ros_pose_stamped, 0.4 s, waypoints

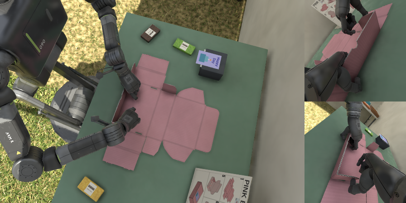R 390 -136 48, 0 -1 -100, 22 97 -1, 29, tips 16 16 107, 16 77 108, 6 44 74, -10 40 66, -21 39 60. L 343 20 -1, 1 0 -100, -83 55 -1, 29, tips 16 -16 107, 16 -77 107, 6 -44 74, -10 -40 66, -21 -39 60. Base. Camera 544 -383 1153, -7 32 -94, 96 29 3
right_pose: {position: {x: 0.3903, y: -0.1364, z: 0.0485}, orientation: {x: -0.113, y: -0.994, z: 0.005, w: 0.000}}
right_gripper: {position: 0.0291}
right_thumb: {thumb_x: 0.0162, thumb_y: 0.0164, thumb_z: 0.1068}
right_index: {index_x: 0.0161, index_y: 0.0775, index_z: 0.1076}
right_middle: {middle_x: 0.0062, middle_y: 0.0436, middle_z: 0.0744}
right_ring: {ring_x: -0.0097, ring_y: 0.0399, ring_z: 0.0662}
right_little: {little_x: -0.0215, little_y: 0.0395, little_z: 0.0596}
left_pose: {position: {x: 0.3430, y: 0.0200, z: -0.0012}, orientation: {x: -0.473, y: 0.881, z: -0.004, w: 0.005}}
left_gripper: {position: 0.0292}
left_thumb: {thumb_x: 0.0159, thumb_y: -0.0163, thumb_z: 0.1068}
left_index: {index_x: 0.0160, index_y: -0.0771, index_z: 0.1074}
left_middle: {middle_x: 0.0061, middle_y: -0.0438, middle_z: 0.0744}
left_ring: {ring_x: -0.0096, ring_y: -0.0403, ring_z: 0.0662}
left_little: {little_x: -0.0213, little_y: -0.0389, little_z: 0.0597}
base: {forward: 0.0000, left: 0.0000, turn_left: 0.000}

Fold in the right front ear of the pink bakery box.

right_pose: {position: {x: 0.3682, y: -0.0931, z: 0.0478}, orientation: {x: -0.008, y: -1.000, z: 0.000, w: 0.000}}
right_gripper: {position: 0.0292}
right_thumb: {thumb_x: 0.0159, thumb_y: 0.0163, thumb_z: 0.1070}
right_index: {index_x: 0.0159, index_y: 0.0774, index_z: 0.1079}
right_middle: {middle_x: 0.0062, middle_y: 0.0436, middle_z: 0.0739}
right_ring: {ring_x: -0.0097, ring_y: 0.0399, ring_z: 0.0663}
right_little: {little_x: -0.0213, little_y: 0.0395, little_z: 0.0597}
left_pose: {position: {x: 0.3399, y: 0.0223, z: -0.0075}, orientation: {x: -0.473, y: 0.881, z: 0.004, w: 0.001}}
left_gripper: {position: 0.0295}
left_thumb: {thumb_x: 0.0158, thumb_y: -0.0162, thumb_z: 0.1063}
left_index: {index_x: 0.0159, index_y: -0.0771, index_z: 0.1095}
left_middle: {middle_x: 0.0061, middle_y: -0.0438, middle_z: 0.0748}
left_ring: {ring_x: -0.0097, ring_y: -0.0405, ring_z: 0.0667}
left_little: {little_x: -0.0209, little_y: -0.0389, little_z: 0.0600}
base: {forward: 0.0000, left: 0.0001, turn_left: 0.000}
